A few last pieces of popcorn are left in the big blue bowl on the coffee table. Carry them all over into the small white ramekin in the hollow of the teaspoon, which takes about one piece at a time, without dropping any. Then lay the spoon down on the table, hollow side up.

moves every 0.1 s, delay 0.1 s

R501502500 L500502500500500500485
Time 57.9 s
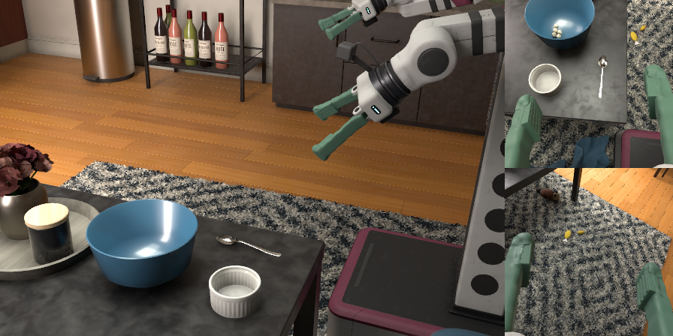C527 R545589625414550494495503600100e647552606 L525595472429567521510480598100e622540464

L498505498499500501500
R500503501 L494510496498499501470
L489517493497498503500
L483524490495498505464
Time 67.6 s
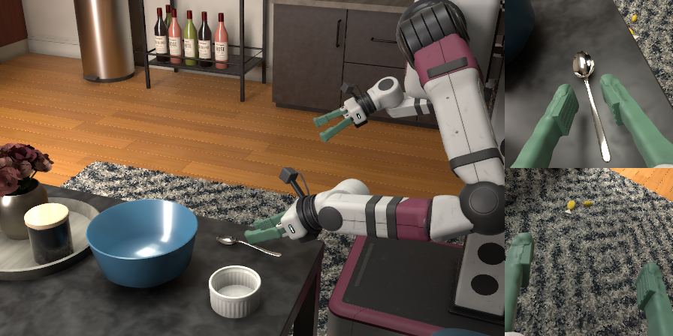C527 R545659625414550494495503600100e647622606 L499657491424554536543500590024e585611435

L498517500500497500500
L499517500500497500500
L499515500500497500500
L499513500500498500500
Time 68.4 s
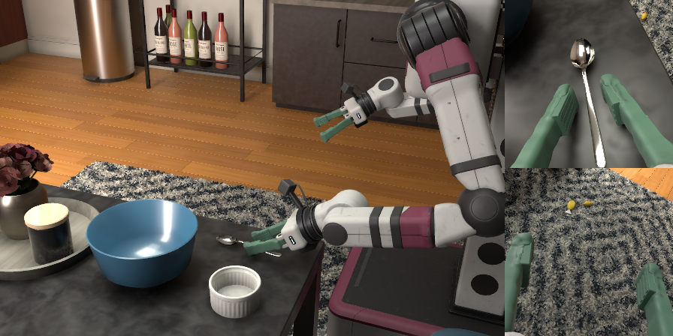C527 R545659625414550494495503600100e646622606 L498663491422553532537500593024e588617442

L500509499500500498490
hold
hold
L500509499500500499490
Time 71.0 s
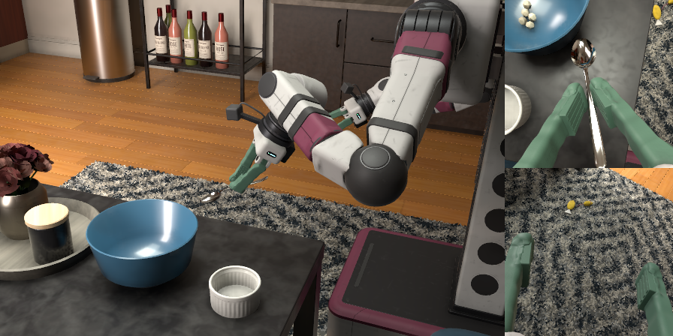C527 R545659625414550494495503600100e647622606 L489629489448585507492487599005e542596430

L477491488501488489500
L476493487501488489500
L475495486502487489500
L473497484503487490500
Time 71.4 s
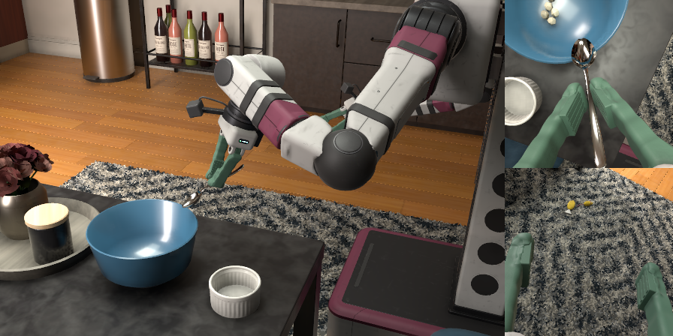C527 R545659625414550494495503600100e647622606 L479625484464593501471488595005e531592434

L473497483503487490500
L474497483503488491500
L477498485503490493500
L483499489502492495500
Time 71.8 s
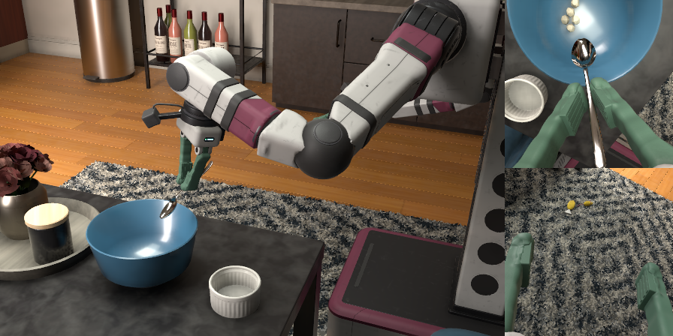C527 R545659625414550494495503600100e647622606 L468623476479598500452489587005e524590439

L491500494501496498500
hold
hold
L500502500
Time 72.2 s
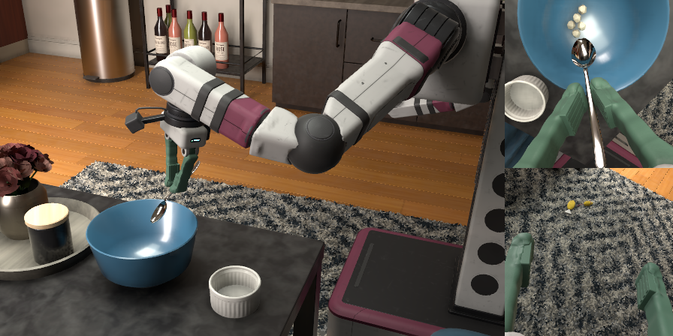C527 R545659625414550494495503600100e647622606 L465622474483598501447490584005e521588441

hold
hold
L500500501
L499499501
hold
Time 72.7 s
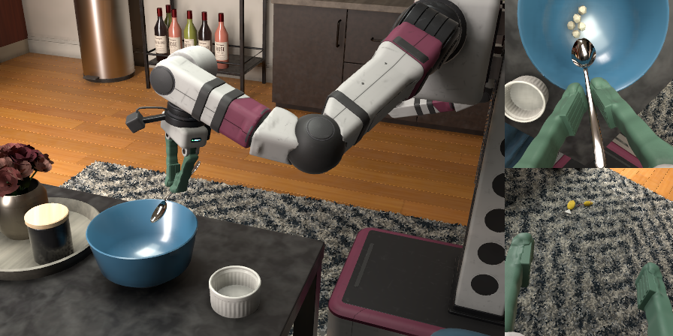C527 R545659625414550494495503600100e647623606 L465622474482598501447490584005e521588441

hold
hold
L496505499505497500500
L492509498511493501500
L489512498514491501500
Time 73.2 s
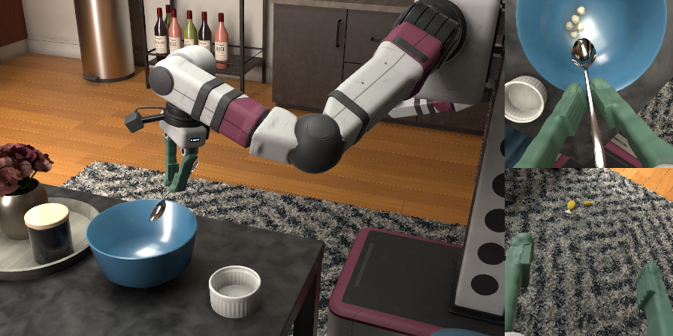C527 R545659625414550494495503600100e647623606 L464622474482598504445487583005e521588441

L487513498515491500500
L487514498515490500500
L487516498515489500500
L487520498515489499500
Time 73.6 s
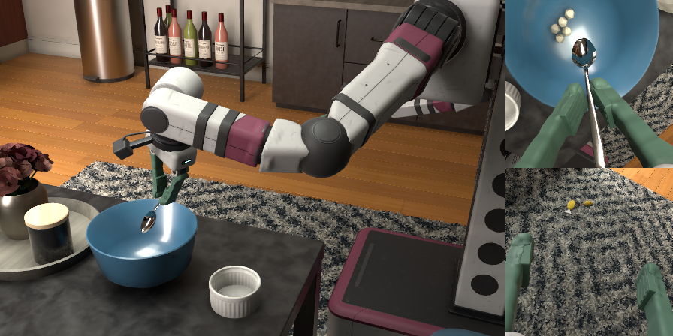C527 R545659625414550494495503600100e647623606 L459628473480595523434470569005e524589439

L488524499513489499500
L491529499510491500500
L494532499507494500500
L497530499503497500500
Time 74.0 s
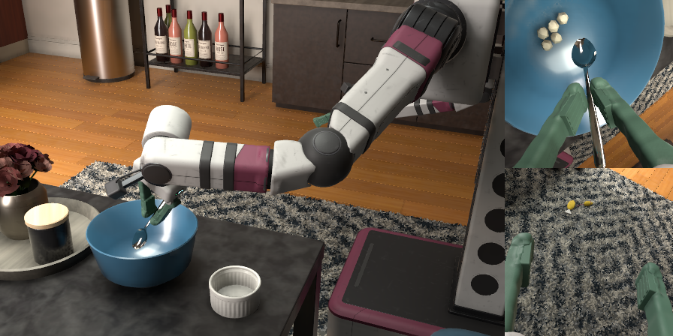C527 R545659625414550494495503600100e647622606 L454638472477590538424459551005e525595441

L498525498
L497516495498500501500
L495509491497501502500
L495505489495506503500
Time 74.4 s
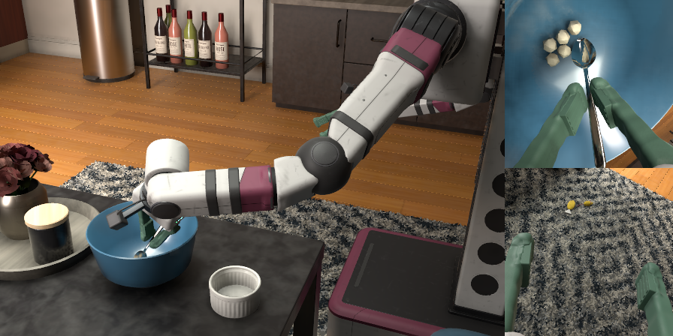C527 R545659625414550494495503600100e647622606 L452648471476589539423458548005e525599445

L496503490494512504500
L498502491492514506500
L499502491491514507500
L499501493489510509500
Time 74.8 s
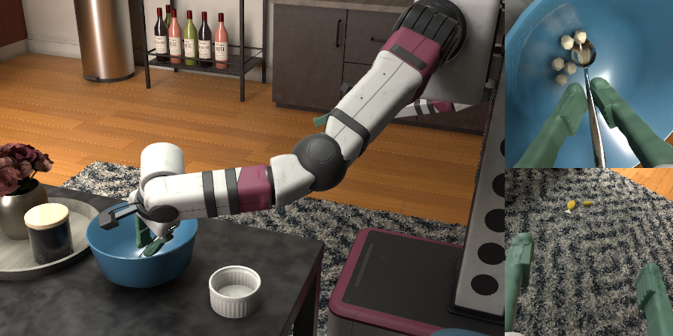C527 R545659625414550494495503600100e647622606 L451649467476591535434459563005e524598445

L498500496488505511500
L498499498488502512500
L499500499487501512500
L499500499487500512500
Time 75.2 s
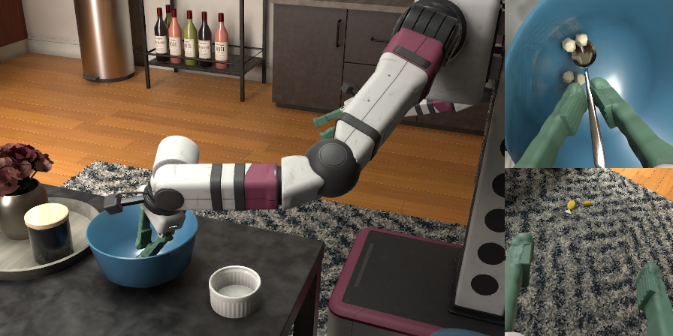C527 R545659625414550494495503600100e647623606 L451649465465591521447462576005e528599441

L499500499488500512500
L499500500488500513500
L500499501487500513500
L500498501487501512500
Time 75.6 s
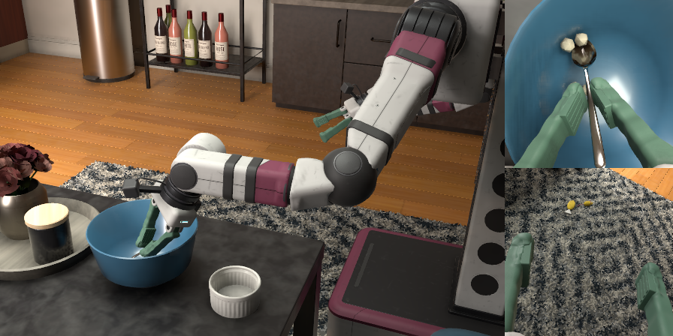C527 R545659625414550494495503600100e647623606 L450649465448585503454469583005e534601439

L500496501488502512500
L500494501491505512500
L502493499493510511500
L502491498495513510500
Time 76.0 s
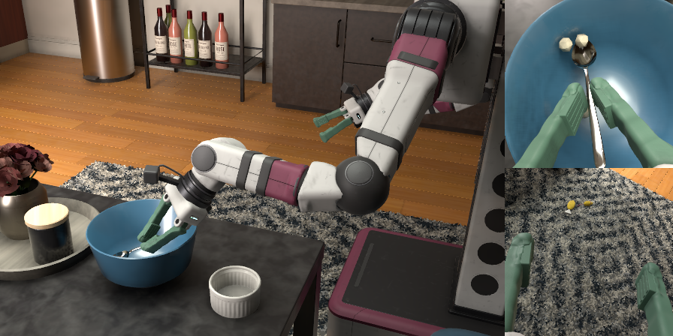C527 R545659625414550494495503600100e647623606 L451646465432573492463476590005e539604438

L502489499496514509500
L502486501495512509500
L502483503494508508500
L502482506495504505500
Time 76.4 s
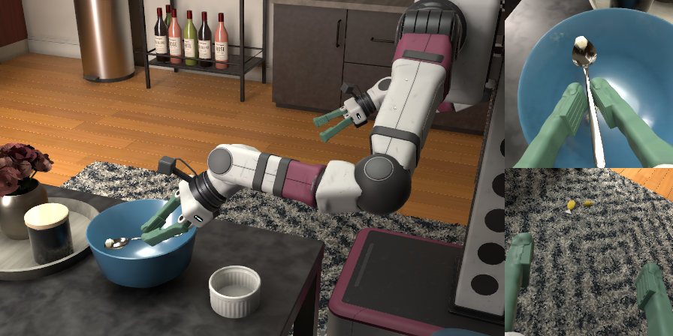C527 R545659625414550494495503600100e647623606 L452641465422562500485480597005e544599431

L502484507
L501491505
hold
hold
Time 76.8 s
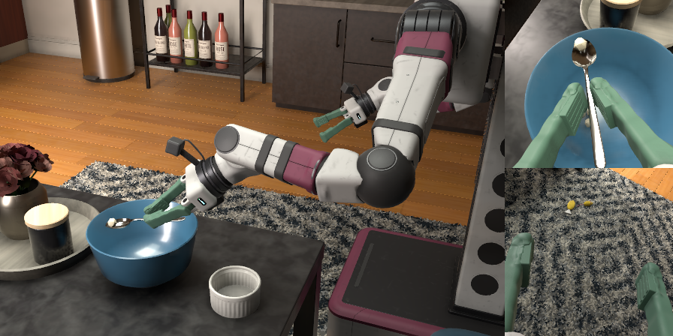C527 R545659625414550494495503600100e647623606 L453634467419559500489484598005e544596429

hold
hold
hold
hold
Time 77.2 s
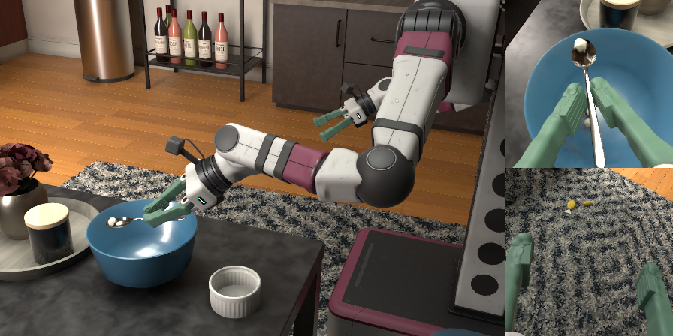C527 R545659625414550494495503600100e647622606 L453634467419559501489484598005e544596429

L509500498500499499500
L519499496499497497500
L527498494498495495500
L533498493497494494500
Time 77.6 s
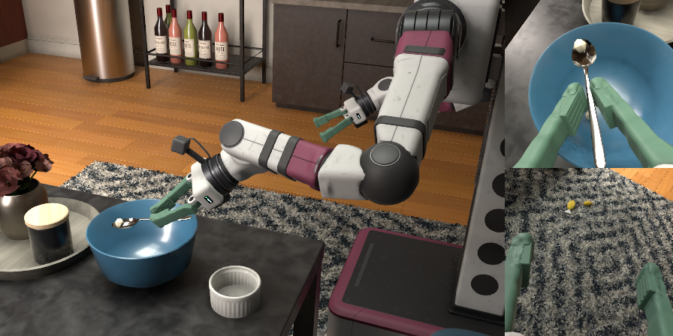C527 R545659625414550494495503600100e647623606 L457633466420560499486484598005e545593427

L536498492498494494500
L537497491499493494500
L539497491500493493500
L540497491501493493500
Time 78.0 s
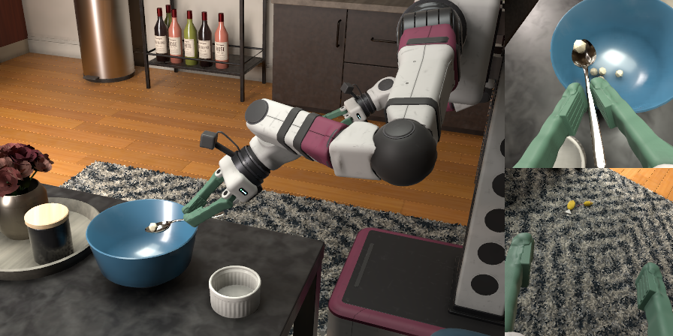C527 R545659625414550494495503600100e646623606 L473631463426567490476488596005e548581422

L540499491502492492500
L540502490502492492500
L539509491503492492500
L535517492503493491500
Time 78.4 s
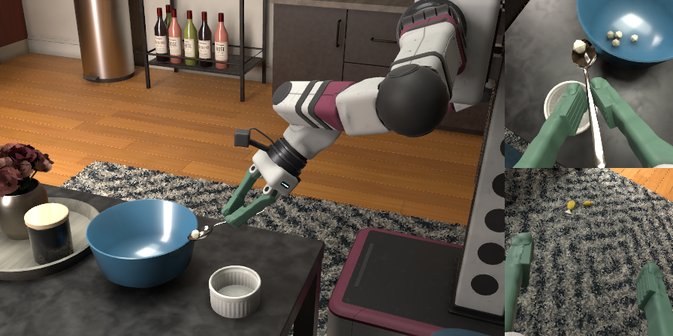C527 R545659625414550494495503600100e646623606 L491630459435574484465489593005e547561419

L525526494503495491500
L515533496503496492500
L506531498504498490500
L500524500505500487500
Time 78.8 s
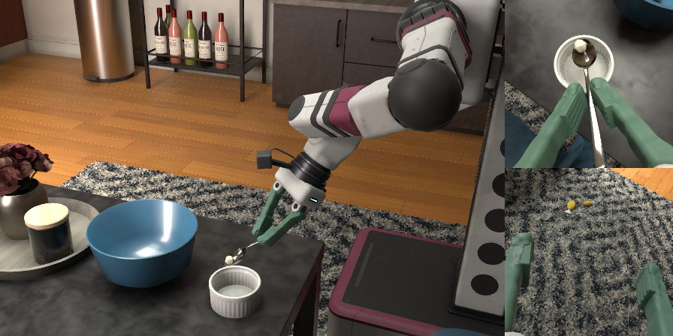C527 R545659625414550494495503600100e647623606 L503639455446582483456489589005e552565418

L496515501506500485500
L495507500507500484500
L495501499507500484500
L494499499507500484500
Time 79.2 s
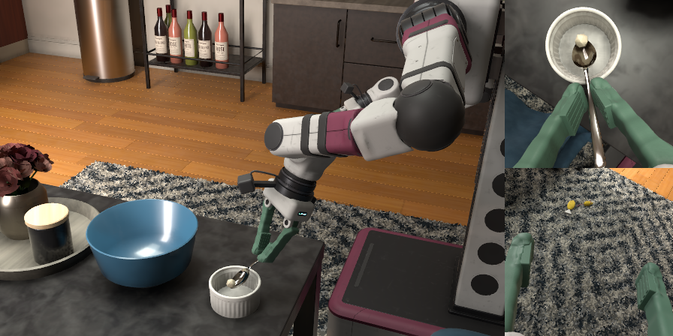C527 R545659625414550494495503600100e647622606 L502646455466594491453491588005e552568418

L493499499508500484500
L493498498508500484500
L493496498507500484500
L494494499507500485500
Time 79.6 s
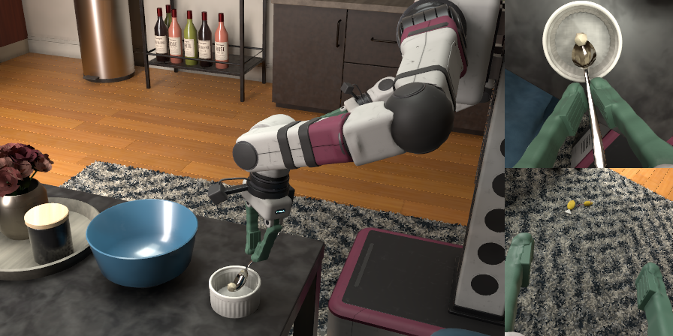C527 R545659625414550494495503600100e647623606 L500644454490599502451493587005e550571419

L496491500505500490500
L497488501502500496500
L497481502500500499500
L496475504
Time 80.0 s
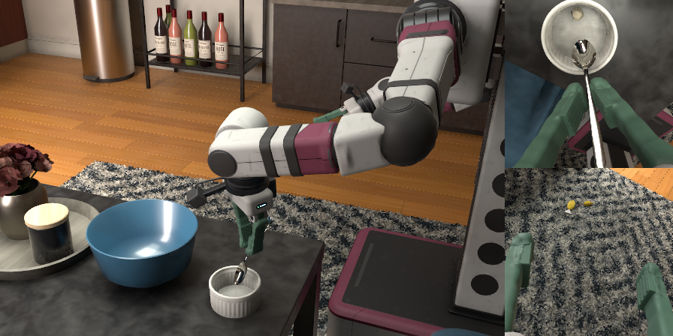C527 R545659625414550494495503600100e647623606 L498639454506599510450494587005e546574421

L492470506499503500500
L486468507499506500500
L481475509499510502500
L479484510499515504500
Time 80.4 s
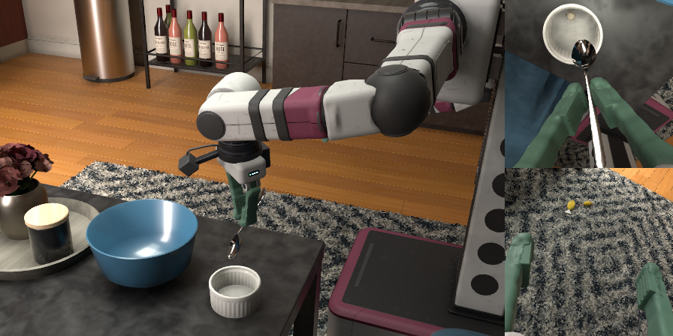C527 R545659625414550494495503600100e647623606 L495625456506599509454495589005e542564422

L479491510499517505500
L480496509499518505500
L481501508499518506500
L481503506500517506500
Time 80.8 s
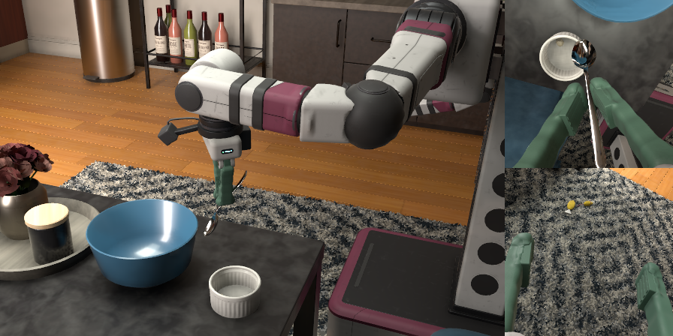C527 R545659625414550494495503600100e647623606 L486620460501600506478494597005e535572425

L480503506500517506500
L480504506500517506500
L480504506501517506500
L480504505502517506500
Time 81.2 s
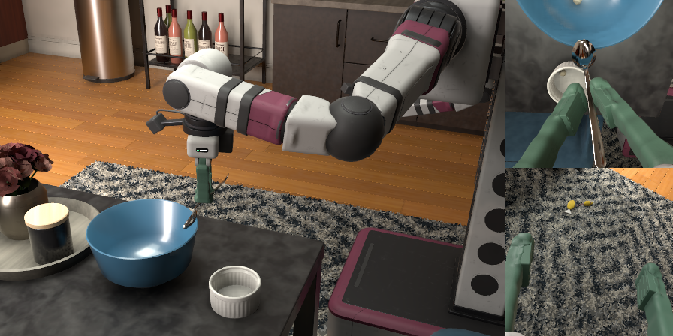C527 R545659625414550494495503600100e647622606 L477621463494600507506493600005e531578429

L482503504501515505500
L484503503501513504500
L491502502501508503500
hold
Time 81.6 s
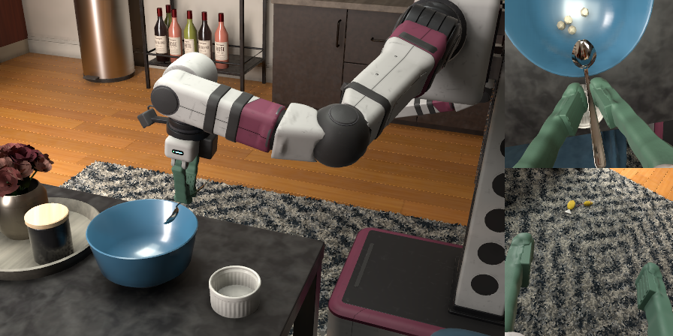C527 R545659625414550494495503600100e647622606 L469622464490599511529492595005e527582433

L500501500
hold
L498502500499500499500
L494507502497502495500
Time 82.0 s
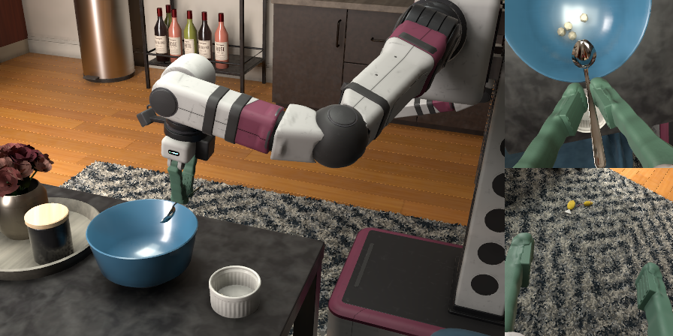C527 R545659625414550494495503600100e647623606 L468622465489599512531492595005e527582433

L489513506494504490500
L486520509492506487500
L486524510492507486500
L488530509492506488500
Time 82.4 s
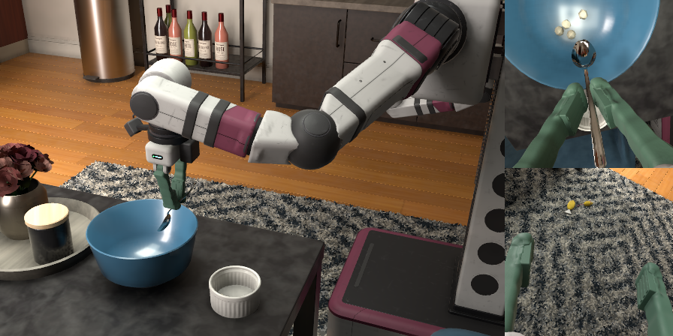C527 R545659625414550494495503600100e647622606 L464627467502600504536495593005e518588444

L491534507493505491500
L495533504496503495500
L497529502
L495522502
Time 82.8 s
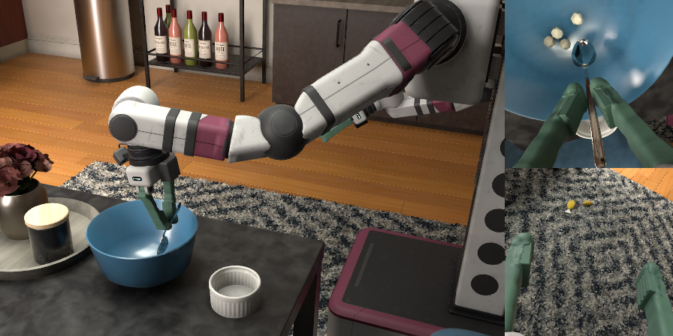C527 R545659625414550494495503600100e647622606 L461640470518598495542497591005e509592459

L492515504
L489508506
L487503507
L486501507
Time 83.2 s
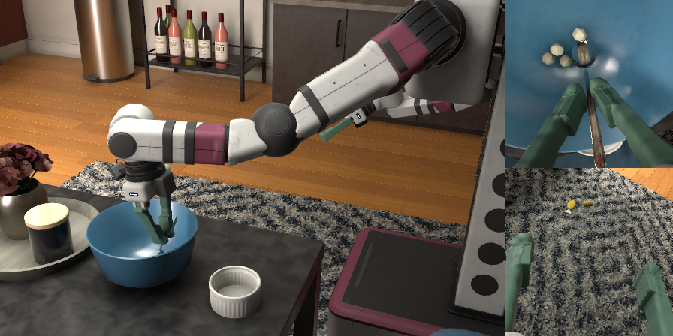C527 R545659625414550494495503600100e646623606 L458647471517598495542497591005e507592464

L486501507500500501500
L487502506501501503500
L487502505503503505500
L488503503503507506500
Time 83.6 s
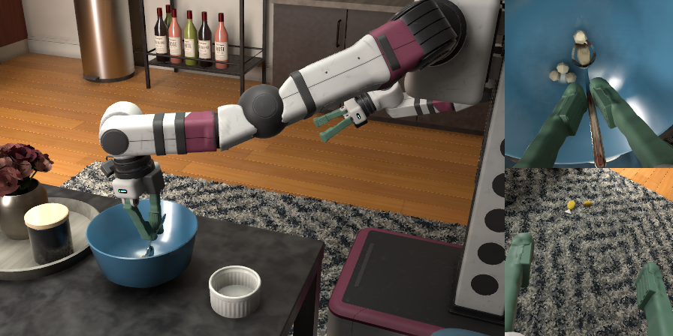C527 R545659625414550494495503600100e647623606 L452647474516599496543497590005e503587470

L488503502504511506500
L490502501506512508500
L492501499507512510500
L495501498509509511500
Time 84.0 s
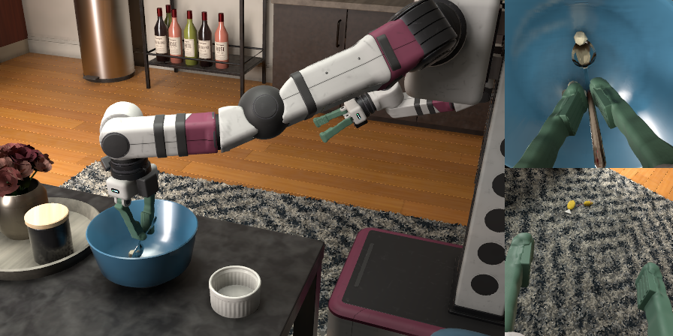C527 R545659625414550494495503600100e647622606 L448648476506600501556496583005e504588468

L496500499511505513500
L498500499513503513500
L499501500513503513500
L499502500513502513500
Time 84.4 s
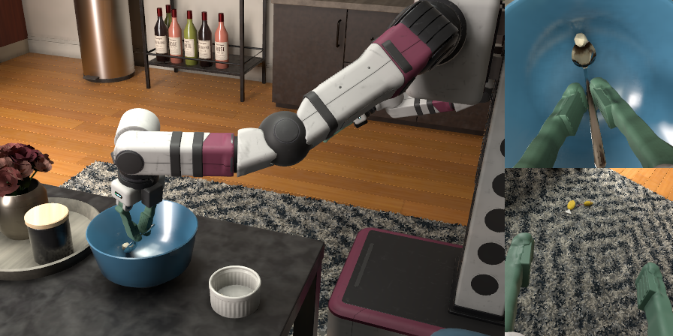C527 R545659625414550494494503600100e647623606 L446647475488598516564495576005e512595457

L500502499513500513500
L500501499513500513500
L500500499513500513500
L501498499513500513500
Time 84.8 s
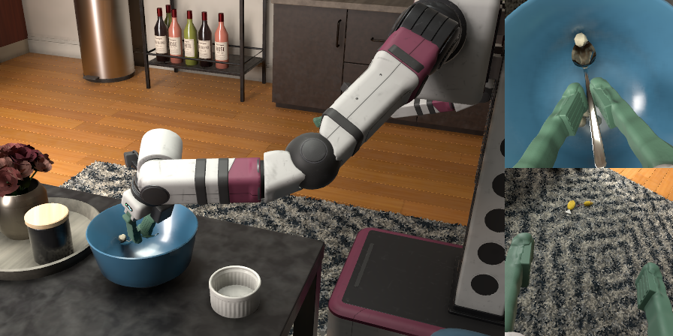C527 R545659625414550494495503600100e646623606 L446647475469589535567494574005e522600448

L502496498513500513500
L503494497513500513500
L504490495513500513500
L504484494511500511500
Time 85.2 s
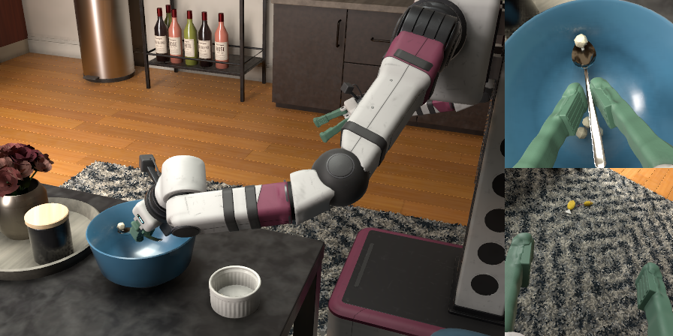C527 R545659625414550494495503600100e647623606 L447645474453573550568493573005e532603441

L504478495509500509500
L505478496505500505500
L505482496
L502491497
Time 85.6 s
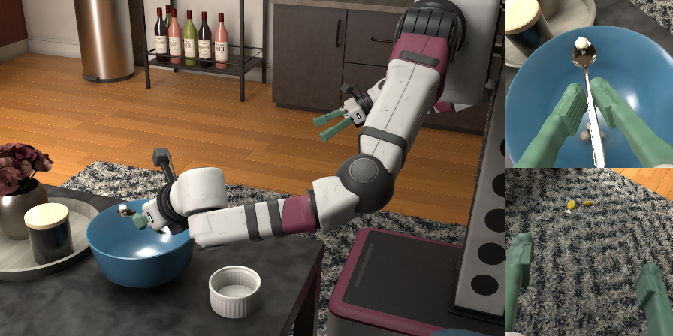C527 R545659625414550494495503600100e647623606 L450636472445559558569493572005e540602435

L500498499
hold
hold
hold
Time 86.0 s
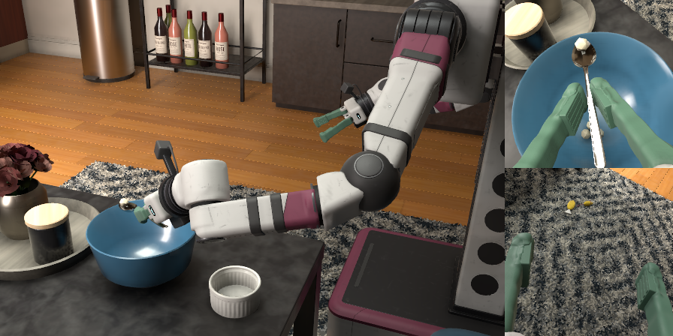C527 R545659625414550494495503600100e647623606 L450633471445559559569493572005e540600433

hold
L499501499
hold
L499501499
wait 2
L504501501499494500500
